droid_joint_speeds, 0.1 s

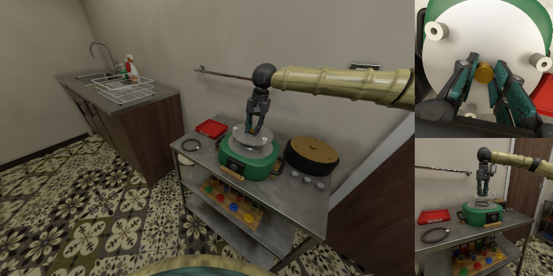R joints 120 39 73 105 113 88 -88, 699 -122 177, -1 -1 -100, 50 87 -1, 27. Torso joints 466. Camera 136 12 530, 79 11 -60, 14 -99 0

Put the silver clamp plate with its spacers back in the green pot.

[-0.02, 0.01, -0.01, 0.01, -0.02, -0.02, 0.00, 1.00, -0.001]
